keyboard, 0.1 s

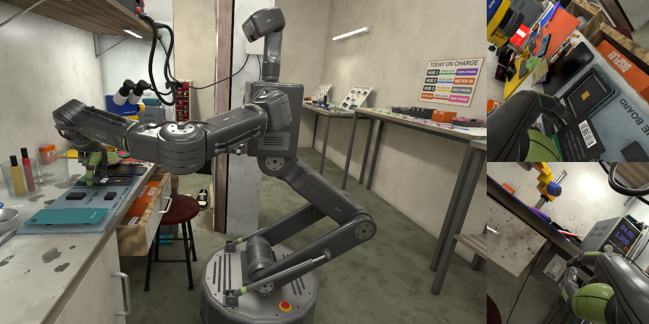R -194 434 1417, -70 70 -9, -70 -71 -9, 0, tips 33 78 95, 29 110 121, 6 40 64, -10 38 59, -22 38 54. L -419 301 732, -15 99 -1, 12 1 -99, 53, tips 15 -14 125, 24 -81 125, 6 -81 125, -10 -41 60, -22 -40 54. Base. Camera 1071, 2 30 95, 100 -5 0

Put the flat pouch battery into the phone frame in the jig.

L> d8 f2 w14 l1 x15
